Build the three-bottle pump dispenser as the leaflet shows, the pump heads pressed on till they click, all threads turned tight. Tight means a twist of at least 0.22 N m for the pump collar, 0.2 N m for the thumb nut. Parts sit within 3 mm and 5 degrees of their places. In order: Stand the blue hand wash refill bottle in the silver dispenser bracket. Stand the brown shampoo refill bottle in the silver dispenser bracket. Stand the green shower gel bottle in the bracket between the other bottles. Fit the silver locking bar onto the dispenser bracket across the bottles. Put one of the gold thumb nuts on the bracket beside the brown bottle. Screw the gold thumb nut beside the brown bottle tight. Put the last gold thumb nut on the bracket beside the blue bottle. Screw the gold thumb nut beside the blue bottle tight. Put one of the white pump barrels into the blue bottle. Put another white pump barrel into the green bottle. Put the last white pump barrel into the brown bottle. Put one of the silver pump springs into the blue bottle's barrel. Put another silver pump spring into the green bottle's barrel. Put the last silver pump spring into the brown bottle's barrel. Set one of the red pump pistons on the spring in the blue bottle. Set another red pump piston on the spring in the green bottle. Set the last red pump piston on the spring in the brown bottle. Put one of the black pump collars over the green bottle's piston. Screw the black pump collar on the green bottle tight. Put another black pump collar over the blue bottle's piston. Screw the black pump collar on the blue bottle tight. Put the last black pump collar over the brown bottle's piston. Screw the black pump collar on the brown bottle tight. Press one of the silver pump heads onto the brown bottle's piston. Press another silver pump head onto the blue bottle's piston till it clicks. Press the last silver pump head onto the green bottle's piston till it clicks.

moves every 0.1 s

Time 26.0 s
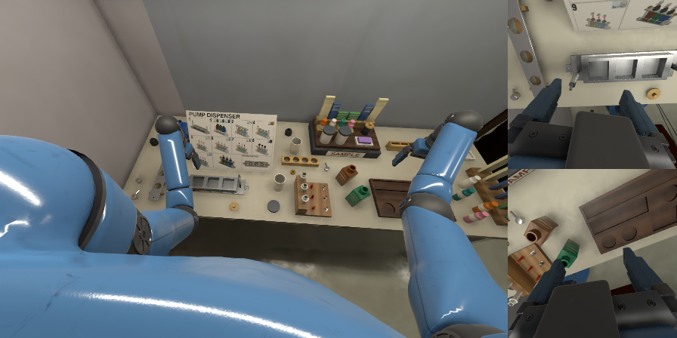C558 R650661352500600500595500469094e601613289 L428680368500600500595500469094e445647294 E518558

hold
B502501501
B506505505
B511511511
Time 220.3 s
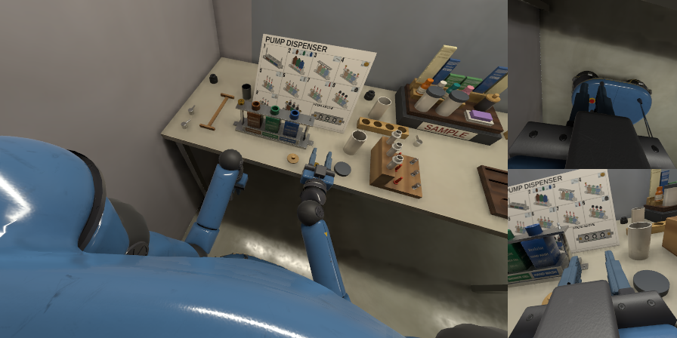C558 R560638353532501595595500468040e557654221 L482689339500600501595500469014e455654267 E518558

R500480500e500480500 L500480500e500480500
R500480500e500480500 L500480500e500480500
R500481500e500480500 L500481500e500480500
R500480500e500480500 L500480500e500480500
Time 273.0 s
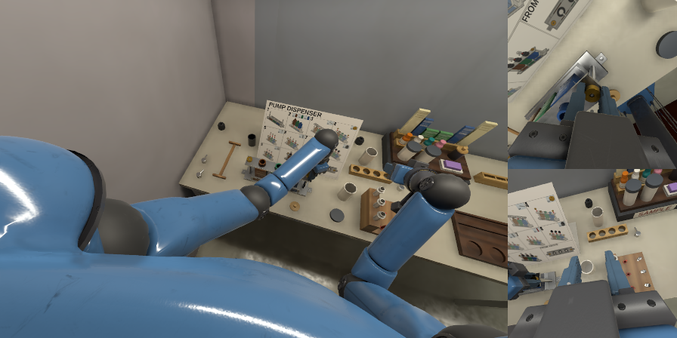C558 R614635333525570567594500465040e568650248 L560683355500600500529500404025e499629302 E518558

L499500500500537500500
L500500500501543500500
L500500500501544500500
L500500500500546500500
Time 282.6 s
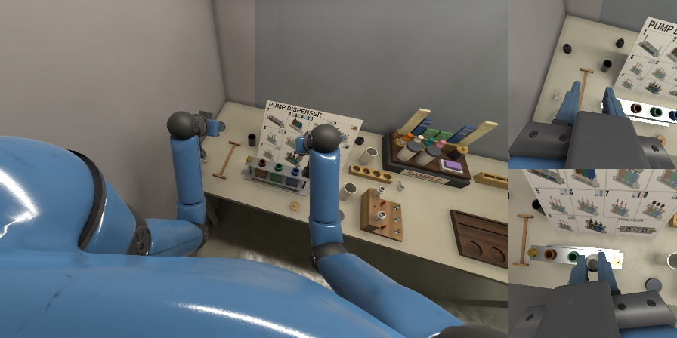C558 R545645360501587550600501495019e551644269 L465635381520571568596500473038e453650285 E518558

hold
R501504500
R501510501
R501520500
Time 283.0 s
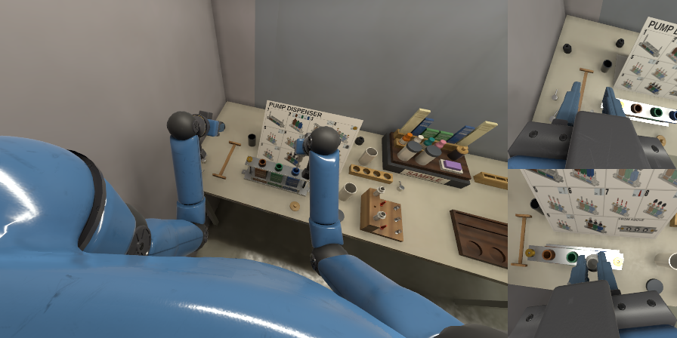C558 R546648361501587550600501495019e551644267 L466635381520571568596500473038e453650285 E518558

R500529499
R500534499
R500534499
R500527500
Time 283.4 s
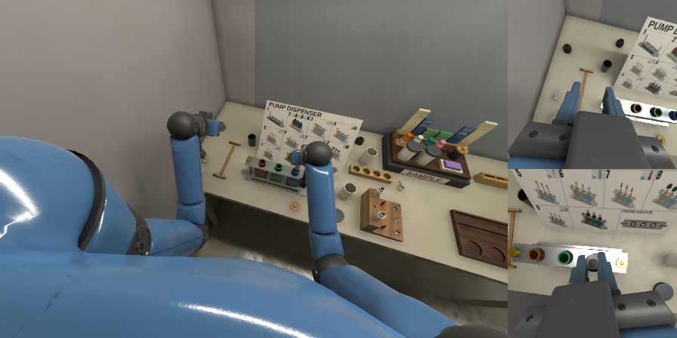C558 R546663361501587550600501495019e552647260 L466635381520571568596500473038e453650285 E518558

R500520500
R500519500
R500522500
R500522499
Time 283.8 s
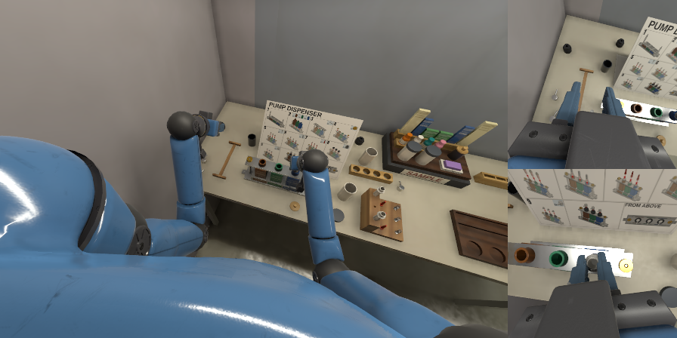C558 R546673361501587550600501495019e552649257 L466635381520571568596500473038e453650285 E518558

R500519499
R500510500
hold
hold
R500500500500499500514
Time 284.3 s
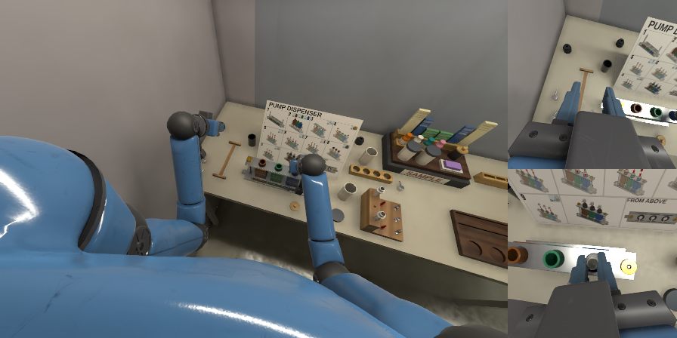C558 R546676361501586550600501495019e553649255 L466635381520571568596500473038e453650285 E518558

hold
hold
hold
hold
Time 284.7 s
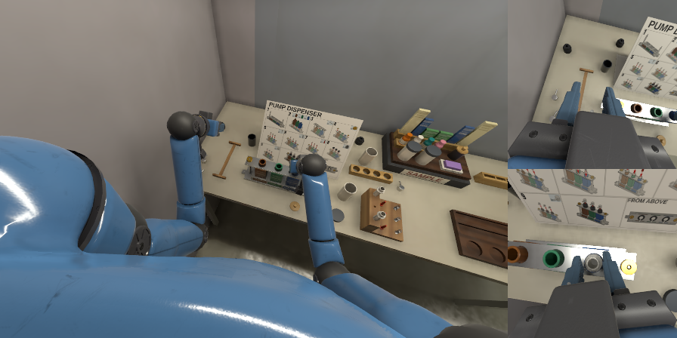C558 R546677361501587550600501496033e553649255 L466635381520571568596500473038e453650285 E518558

hold
R503493499
R508480498500501500500
R521476495
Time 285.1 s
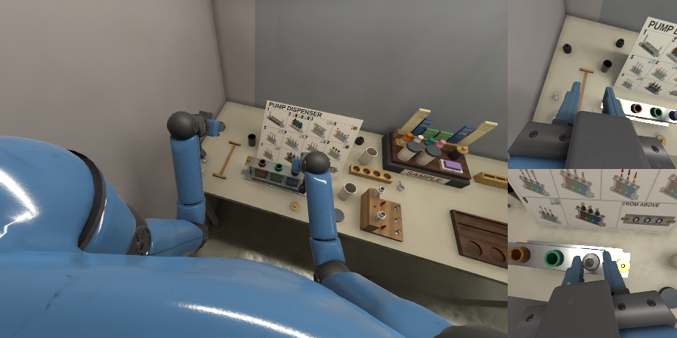C558 R548671360501586550600501495033e553649256 L466635381520571568596500473038e453650285 E518558

R537481490
R548488487500500500503
R552492487
R552494486500500499500
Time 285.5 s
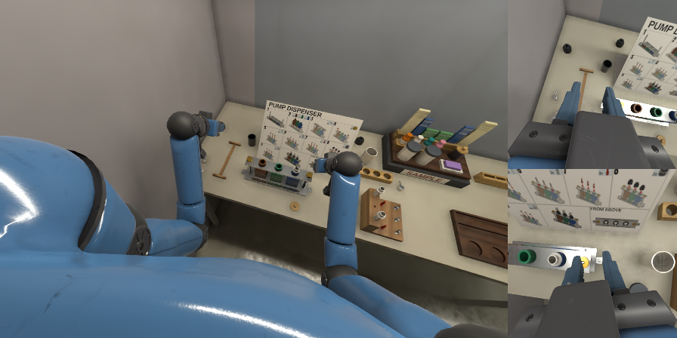C558 R569666354501586550600502495033e558650254 L465635381520571568596500473038e453650285 E518558

R551495486
R551496487
R551496487
R552496487
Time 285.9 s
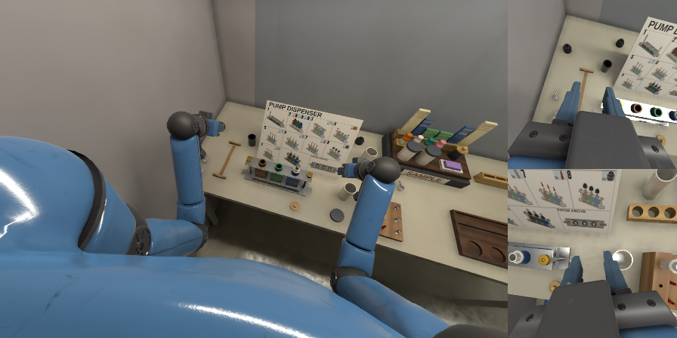C558 R592664348502586550600501495036e564650252 L466635381520571568596500473038e453650285 E518558

R552496486
R551497486
R551498486
R550501487
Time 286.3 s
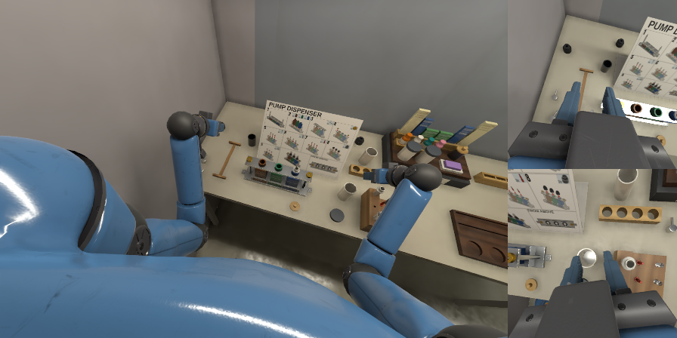C558 R615663342502586550600501495036e572648254 L466635381520571568596500473038e453650285 E518558

R548504488
R538507490499501499500
R525510493
R512509496500500499500
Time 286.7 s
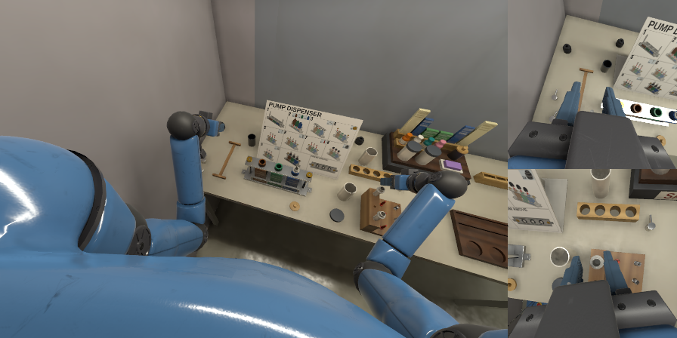C558 R629667339502587550600500495036e578646255 L465635381520571568596500473038e453650285 E518558

R504504499
R500501499
hold
hold
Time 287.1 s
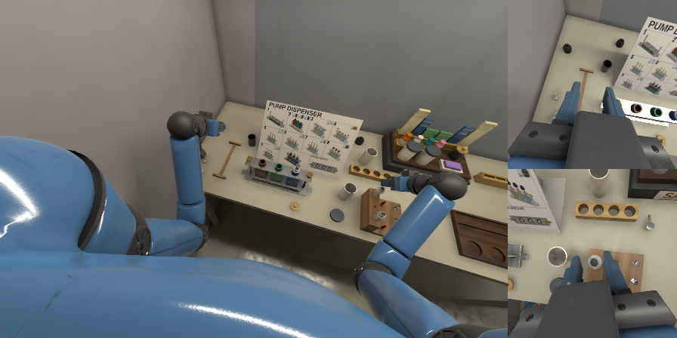C558 R630668338503587550600500495036e578646254 L466635381520571568596500473038e453650285 E518558

R500514500
R499528500
R499527499
R500518499500500500478
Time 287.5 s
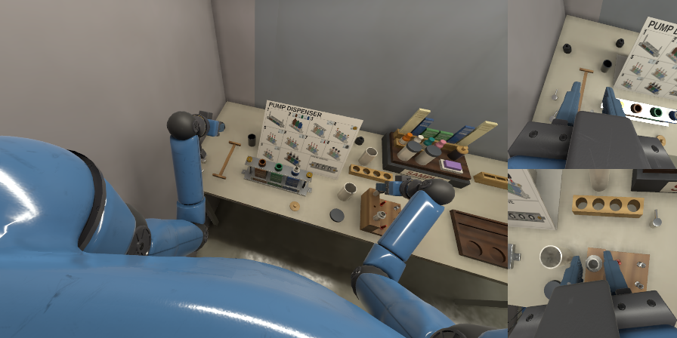C558 R630677338502587550600500495036e576647252 L466635381520571568596500473038e453650285 E518558

R500510499
hold
R500501500
hold
